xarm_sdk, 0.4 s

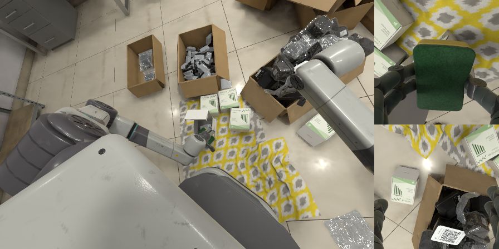R 657 11 431, 0 0 -100, 0 100 0, 126, tips 0 -75 146, 12 74 147, -12 74 147. L 348 296 240, 29 18 -94, -94 22 -25, 53, tips 0 40 145, 12 -31 146, -12 -30 146. Camera 308 51 1087, 4 41 -91, 57 -76 -32
right.set_servo_cartesian([657.3, 11.2, 430.6, -180.0, -0.3, 180.0])
right.set_gripper_position(850)
right.move_thumb(0.0, -74.9, 145.6)
right.move_index(11.5, 73.6, 146.7)
right.move_middle(-11.5, 73.6, 146.7)
left.set_servo_cartesian([347.8, 295.5, 240.4, -165.4, 13.5, -99.9])
left.set_gripper_position(356)
left.move_thumb(0.0, 39.6, 145.5)
left.move_index(11.5, -30.6, 146.1)
left.move_middle(-11.5, -30.1, 146.4)

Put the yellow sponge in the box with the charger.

right.set_servo_cartesian([657.2, 11.3, 430.0, -180.0, -0.4, 180.0])
left.set_servo_cartesian([359.0, 351.0, 228.2, -164.8, 14.2, -101.7])
left.set_gripper_position(259)
left.move_thumb(0.0, 36.6, 145.5)
left.move_index(11.5, -27.4, 145.6)
left.move_middle(-11.5, -27.7, 146.5)
